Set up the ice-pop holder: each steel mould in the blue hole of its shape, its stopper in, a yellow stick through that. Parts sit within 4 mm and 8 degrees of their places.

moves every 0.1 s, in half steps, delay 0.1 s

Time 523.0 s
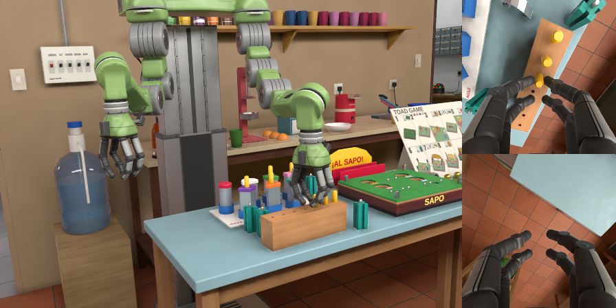C512 R426561502500600500586500448023t518481646i518520647m482519647r482480647e430521576 L546585502500600500573499432012t518514647i518486646m482486646r482512646e532521579

L500478503t500493497i500509496m500507497r500493496
L500458503t500492497i500511496m500508497r500492496
L500432503
L498410499
L490410478
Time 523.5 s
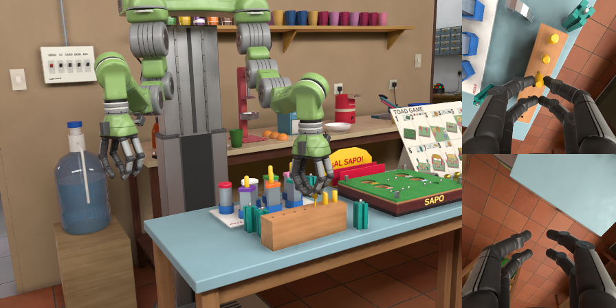C512 R426561502500600500586500448023t518481646i518520647m482519647r482480647e430521576 L546574502500600499573499432010t518513646i518487646m482493644r482506644e532517578

L479422456
R502500501 L452440452
L426460467
L417472506
L418476548
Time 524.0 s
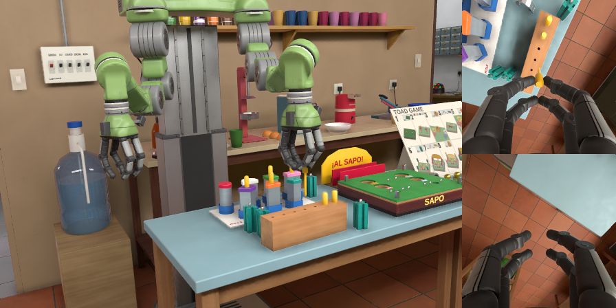C512 R426561502500600500586500448023t518481646i518520647m482519647r482480647e430521576 L531558494501600500573499432010t518513646i518487646m482493644r482506644e525506571

L426482576
L437486588
L446490596
L453492596
L459494599
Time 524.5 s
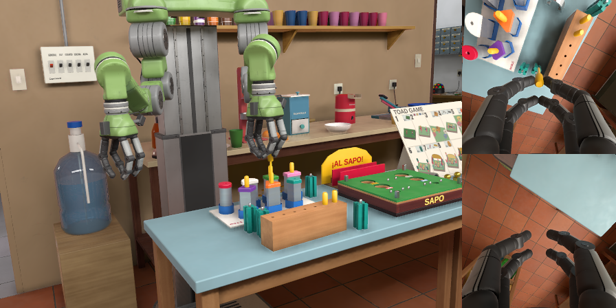C512 R426561502500600500586500448023t518481646i518520647m482519647r482480647e430521576 L515554514501600498573498432010t518513646i518487646m482493644r482506644e517518590

L462496601
L467500605
L473504607
L478510607
L482518602
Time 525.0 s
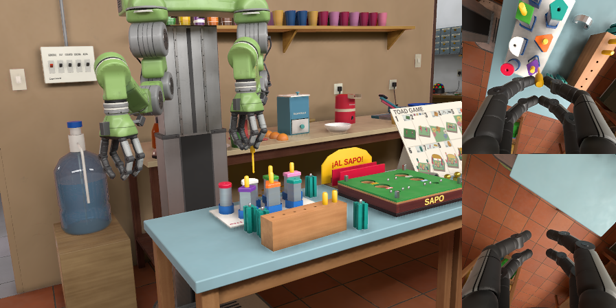C512 R426561502500600500586500448023t518481646i518520647m482519647r482480647e430521576 L506554544500600498573498432010t518513646i518487646m482493644r482506644e516521616

L486528582
L492536556
L498528530
L501516511
hold
